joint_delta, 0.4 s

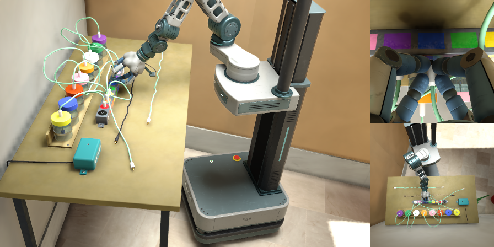R joints 72 -88 31 125 20 -15 -15, 595 -140 65, 67 -16 -73, 68 53 51, 16, tips 0 -17 155, 13 0 153, 0 18 156, -19 0 156. Torso joints 581. Base. Camera 734 1453 1049, -23 -76 -61, -97 24 6

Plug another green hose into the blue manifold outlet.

R497503517496500490504485t500506497i491500495m500484492r517500492 B500500500
